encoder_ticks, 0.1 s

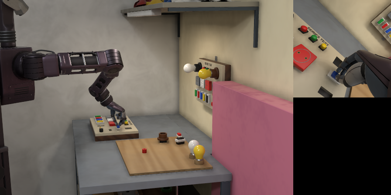R joints 94 27 -125 102 50 -74 126, 528 -118 69, 0 0 -100, 81 -58 0, 3, tips 13 33 104, 19 48 105, 5 49 105, -8 34 55, -18 32 50. Torso joints 720. Base. Camera -833 -1565 564, 72 67 -18, 68 -74 -2
3112,2360,622,3203,2619,1209,3479,3,13,33,104,19,48,105,5,49,105,-8,34,55,-18,32,50,720,0,0,2048

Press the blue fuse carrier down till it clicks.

3107,2359,621,3200,2615,1211,3481,0,15,46,97,18,41,102,5,41,101,-8,34,53,-18,33,48,719,0,0,2048
